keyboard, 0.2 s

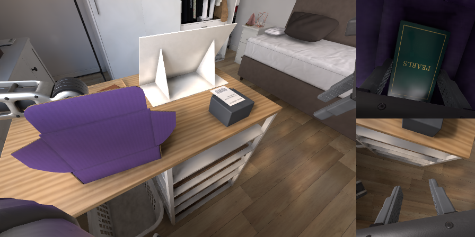R 318 206 256, -11 93 36, 54 -25 81, 44. L -192 393 277, 16 98 6, 37 0 -93, 73. Base. Head 22 44. Camera 1237, 0 70 72, 100 0 0

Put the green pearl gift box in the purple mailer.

L> r15 z11
